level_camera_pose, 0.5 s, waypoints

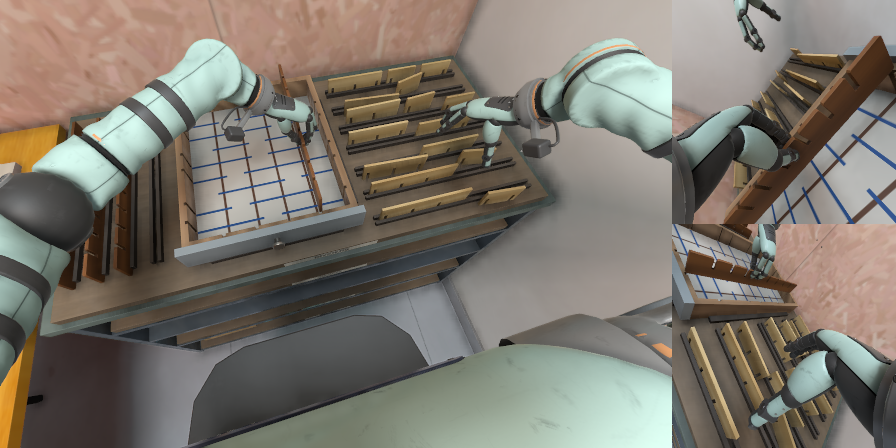R 238 396 356, 0 100 0, -65 0 76, 81, tips 13 -10 103, 18 89 104, 3 90 105. L -55 464 423, 10 99 8, -97 11 -20, 0, tips 14 -34 104, 19 -46 106, 5 -46 106. Base. Camera 587, 3 89 45, 100 -3 0
R560599339500600500435500576081t500500500i500500500m500500500 L486616356510599508403511480000t500500500i500500500m500500500 B500500500

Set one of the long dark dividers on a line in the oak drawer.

L486618356509599510403511480000t504471485i497518492m499511494
